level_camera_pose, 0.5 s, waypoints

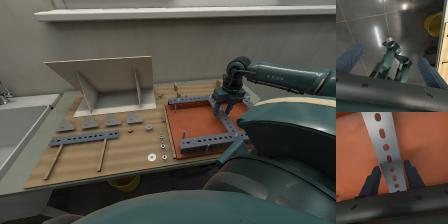R 241 401 429, 0 100 0, 99 0 16, 46. L -441 190 -119, 0 100 1, 22 -1 98, 110. Base. Head -39 43. Camera 479, 0 68 73, 100 0 0
R560600357500600500599500516046 L390548220500600501522499598110 B500500500 E500500

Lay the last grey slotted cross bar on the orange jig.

R553595356500600500597500523048 L390547220 E497500
